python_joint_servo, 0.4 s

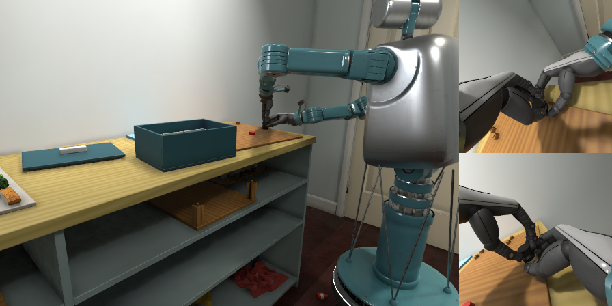R joints 66 -5 -84 73 -16 -45 153, 580 224 830, 28 89 -37, 95 -30 0, 24, tips 16 28 124, 24 67 126, 6 66 125. L joints 108 56 -104 101 83 -43 12, 581 231 860, 0 1 -100, -81 59 1, 19, tips 16 -32 123, 24 -65 125, 6 -66 124. Torso joints 200. Base. Camera -435 1174 1068, 78 -56 -27, -58 -81 2
right.servo_j([1.146, -0.082, -1.465, 1.279, -0.286, -0.785, 2.666])
right.gripper.move(0.024)
right.move_thumb(0.016, 0.028, 0.124)
right.move_index(0.024, 0.067, 0.126)
right.move_middle(0.006, 0.066, 0.125)
left.servo_j([1.886, 0.981, -1.824, 1.768, 1.452, -0.756, 0.212])
left.gripper.move(0.019)
left.move_thumb(0.016, -0.032, 0.123)
left.move_index(0.024, -0.065, 0.125)
left.move_middle(0.006, -0.066, 0.124)
torso.move(0.200)
base.move(0.000, 0.000, 0.000)

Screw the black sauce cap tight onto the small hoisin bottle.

right.servo_j([1.146, -0.083, -1.465, 1.277, -0.287, -0.783, 2.666])
right.gripper.move(0.010)
right.move_thumb(0.016, 0.037, 0.122)
right.move_index(0.023, 0.061, 0.124)
right.move_middle(0.006, 0.062, 0.124)
left.servo_j([1.854, 0.974, -1.786, 1.695, 1.652, -0.754, -0.120])
left.gripper.move(0.003)
left.move_thumb(0.019, -0.064, 0.109)
left.move_index(0.021, -0.048, 0.119)
left.move_middle(0.006, -0.049, 0.117)
